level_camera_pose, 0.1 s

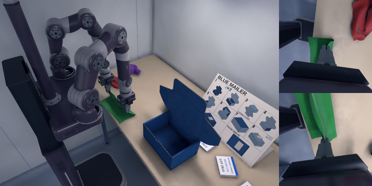R -96 876 857, 0 100 0, 81 0 58, 2. L -235 876 1042, 0 100 0, 82 0 57, 2. Base. Camera 951, -2 66 75, 100 3 0
R476719464500600500581500558002 L441719510500600500582500557002 B500500500

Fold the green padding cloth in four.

R480717466500600500582500557003 L445717513499600500582501557004
